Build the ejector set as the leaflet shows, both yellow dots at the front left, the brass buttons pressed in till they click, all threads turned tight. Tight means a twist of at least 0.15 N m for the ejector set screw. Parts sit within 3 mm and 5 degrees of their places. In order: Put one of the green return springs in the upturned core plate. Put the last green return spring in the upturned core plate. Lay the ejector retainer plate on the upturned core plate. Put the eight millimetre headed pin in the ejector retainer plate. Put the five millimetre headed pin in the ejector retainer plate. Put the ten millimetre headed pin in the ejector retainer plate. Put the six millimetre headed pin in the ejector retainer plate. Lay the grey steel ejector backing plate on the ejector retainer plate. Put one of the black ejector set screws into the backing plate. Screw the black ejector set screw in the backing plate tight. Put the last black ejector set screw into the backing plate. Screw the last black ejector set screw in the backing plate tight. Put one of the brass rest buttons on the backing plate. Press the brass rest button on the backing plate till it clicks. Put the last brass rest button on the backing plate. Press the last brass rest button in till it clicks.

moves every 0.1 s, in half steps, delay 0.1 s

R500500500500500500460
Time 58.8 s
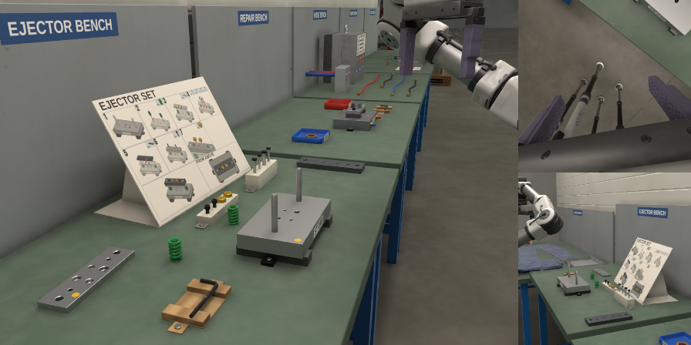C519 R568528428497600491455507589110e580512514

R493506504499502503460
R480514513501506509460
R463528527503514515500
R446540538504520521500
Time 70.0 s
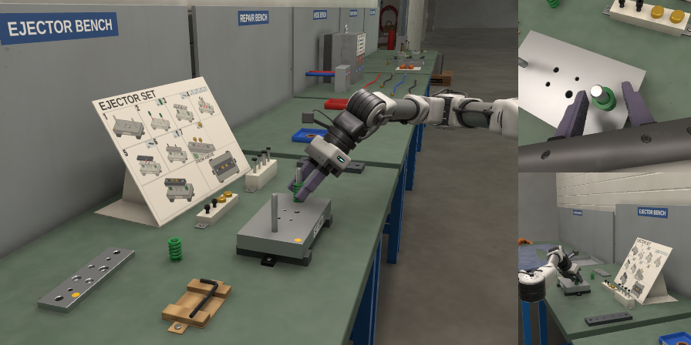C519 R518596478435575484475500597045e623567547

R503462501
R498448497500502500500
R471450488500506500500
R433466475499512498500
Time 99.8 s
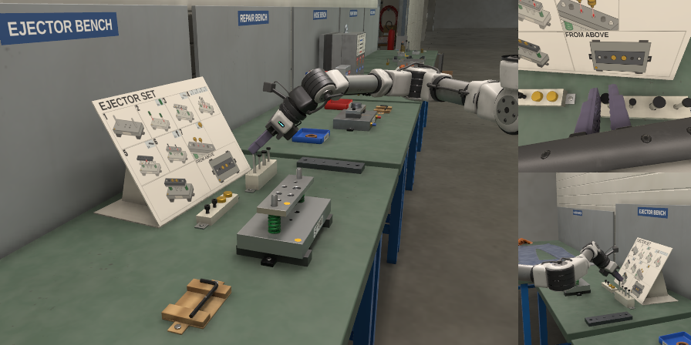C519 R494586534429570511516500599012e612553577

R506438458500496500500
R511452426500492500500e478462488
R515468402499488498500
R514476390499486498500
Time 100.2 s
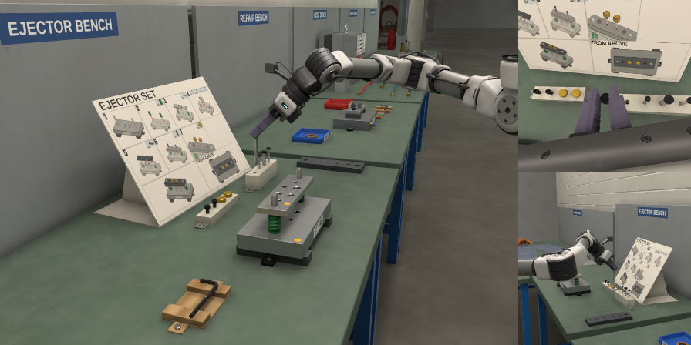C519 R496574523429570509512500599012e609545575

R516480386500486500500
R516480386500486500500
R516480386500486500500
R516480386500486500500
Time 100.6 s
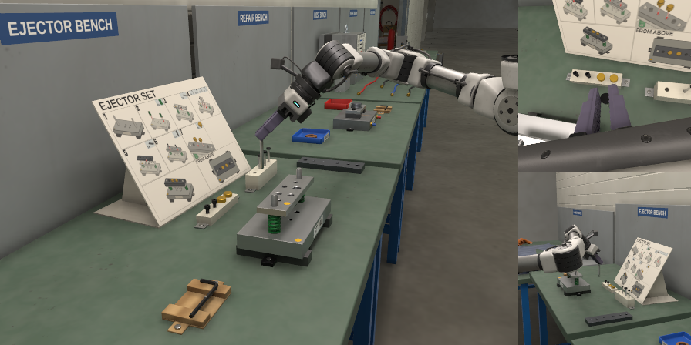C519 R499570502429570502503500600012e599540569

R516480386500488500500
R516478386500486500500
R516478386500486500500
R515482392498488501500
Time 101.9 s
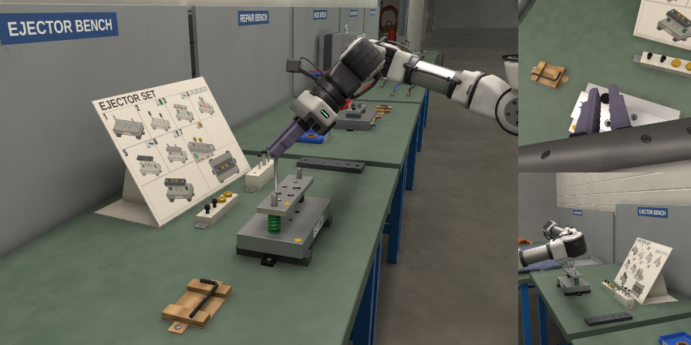C519 R506567456429570489484500599012e576533548

R503502501
R506504501501500502500
R507506503
R504508502503500501500
R501512502
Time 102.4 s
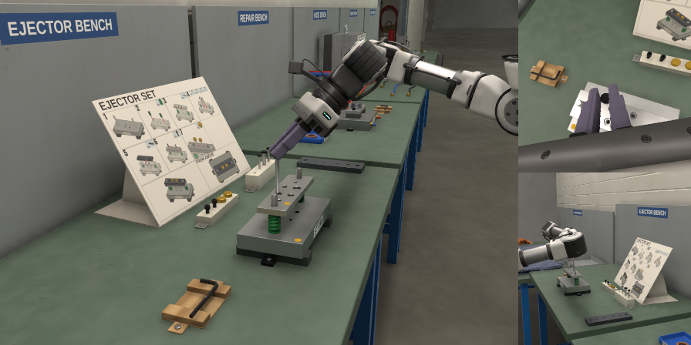C519 R507567456429569489484499599012e576533549

R500512500
R500512500
R500510500
R500508500
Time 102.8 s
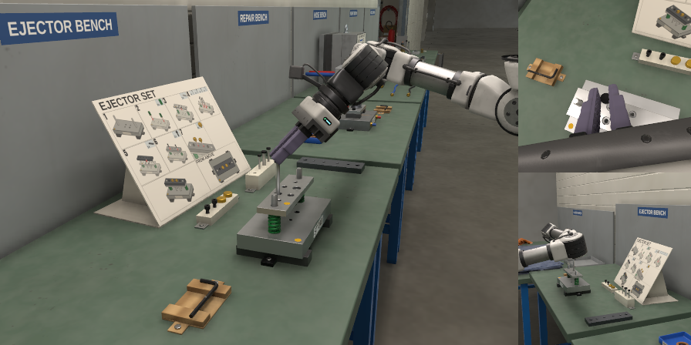C519 R507570456429570490484498599012e576534549

hold
hold
hold
R500514500
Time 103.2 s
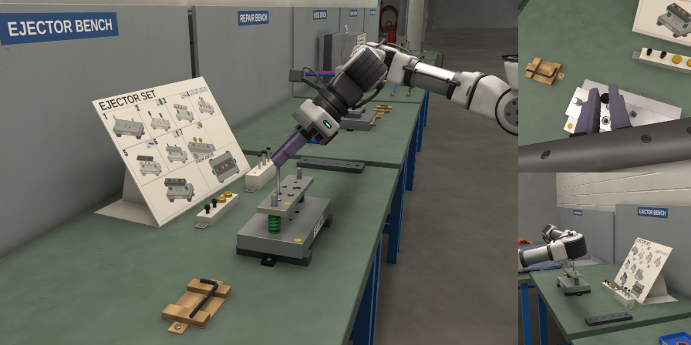C519 R507571456429570490484498599012e576535549

R500528500
R500540500
R500544500
R500538500
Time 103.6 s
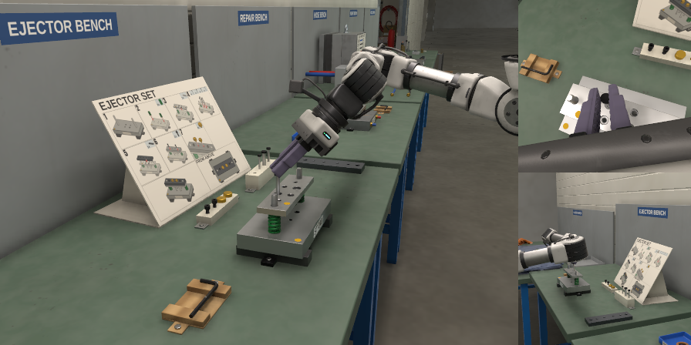C519 R507576456429570490484498599012e575537549

R500530500
R500526500
R500524500
R500514500
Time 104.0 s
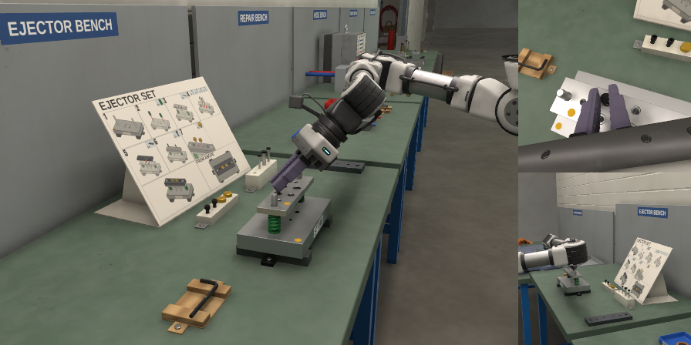C519 R507584456429570490484498599012e575541549

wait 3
R500500500500500500510
R500500500500500500508
hold
hold
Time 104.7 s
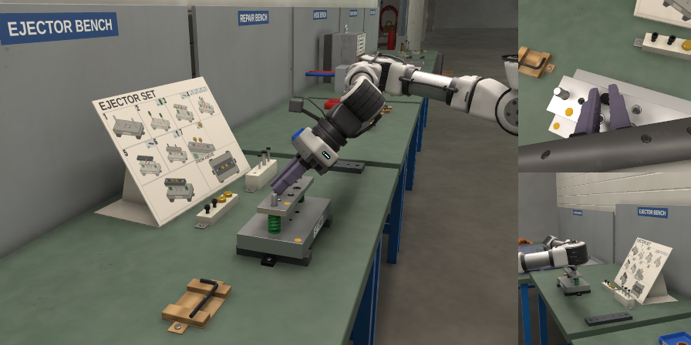C519 R507585456429570490484498599012e574542549

hold
hold
R501492502
R501478504500502500500
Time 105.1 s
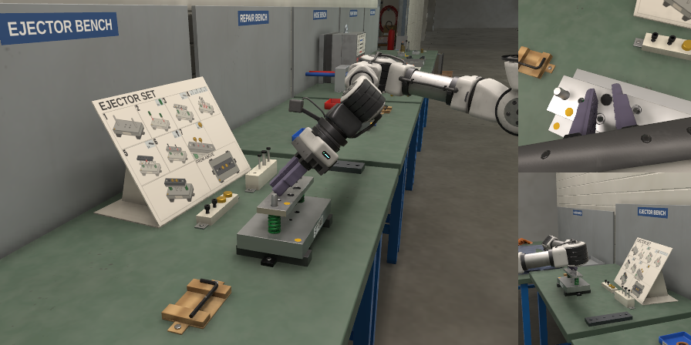C519 R507585456429570490484498599020e574542549

R499474524500504500500
R499482553499508498500
R498494585499512498500
R499502608499514498500e565502563
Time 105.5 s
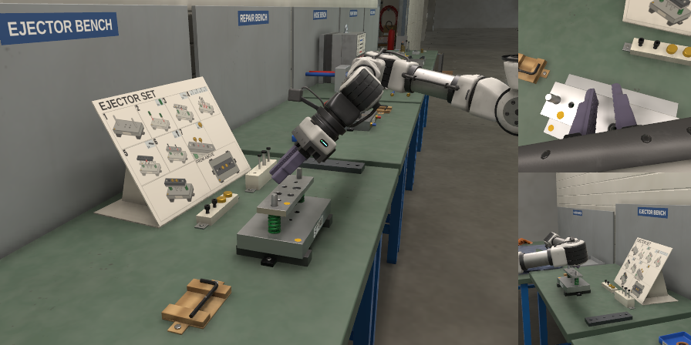C519 R507581462429570492487499599020e578540553

R500506620499516498500e574500562
R499508623500518500500
R499508623500518500500
R497506624502518499500
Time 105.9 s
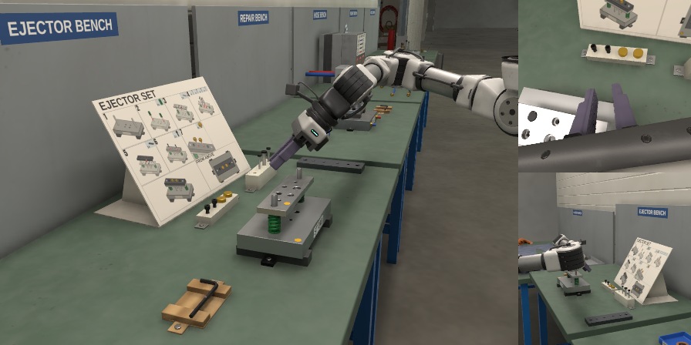C519 R507582486429570499499500600020e592541566

R500506624500518500500
R499508623500518500500
R499508623500518500500
R500506620500518500500e564506525
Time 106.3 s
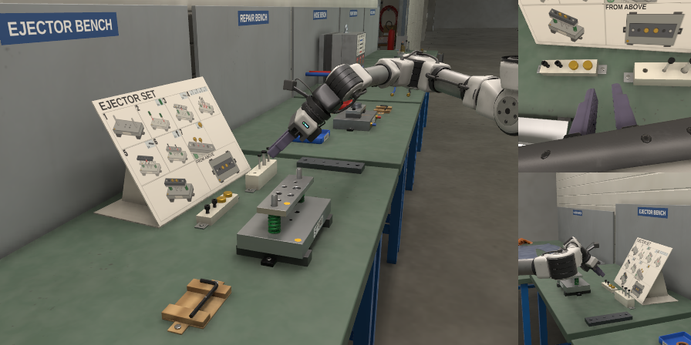C519 R506583515430571510513499599020e608544575

R499506611501516502500e555502519
R498508595499514503500
R495512568499510503500
R488514539
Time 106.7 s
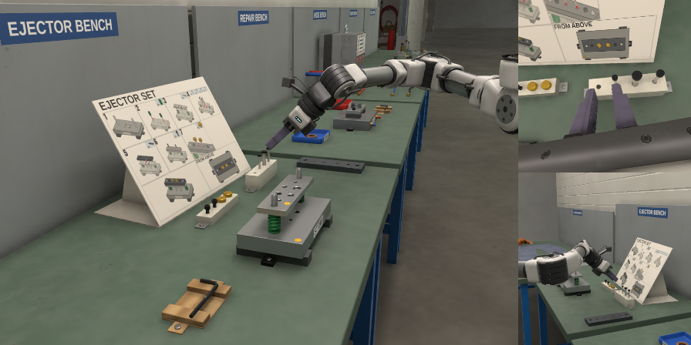C519 R506585537431570517524500597020e620546579

R488510518502502499500
R494506506
hold
hold
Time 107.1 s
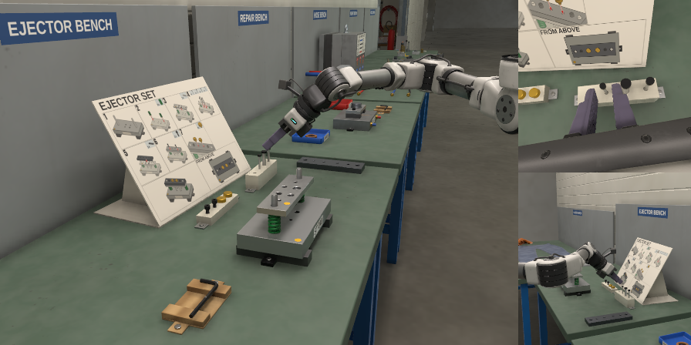C519 R504587541431570519526499597020e621547579

R499500498
hold
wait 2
R493504500
R484510501
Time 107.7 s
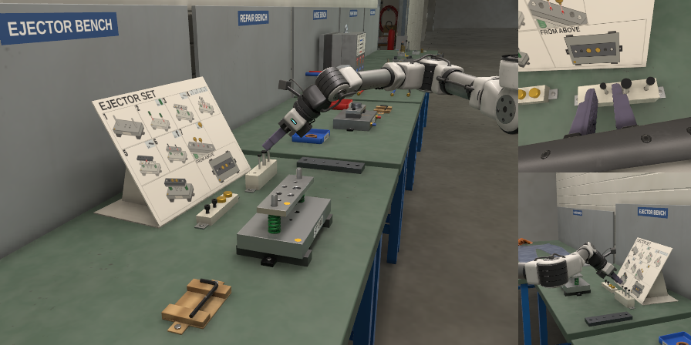C519 R504587541431570519526499597020e621547579

R477518501
R473522503
R476520504
R484514505
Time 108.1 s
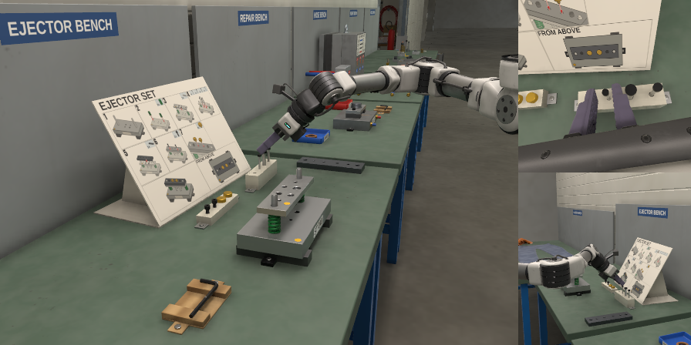C519 R500590541431570519525499597020e617549578

hold
R498502501
hold
hold
hold
